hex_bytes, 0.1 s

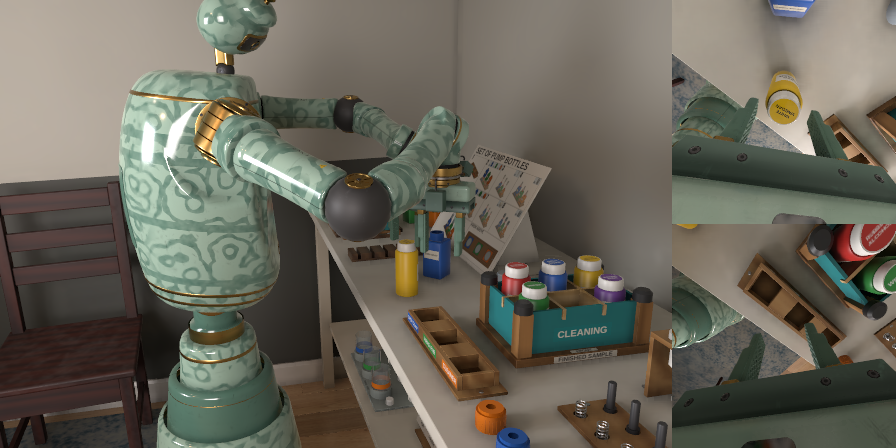R 180 335 1017, 0 100 0, 89 0 -45, 52. L 144 390 1259, 0 100 0, 67 0 -75, 64. Base. Camera 1325, -1 27 96, 100 4 0

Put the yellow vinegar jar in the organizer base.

8008008008008008008667FD7FC8388008008006BA800800800
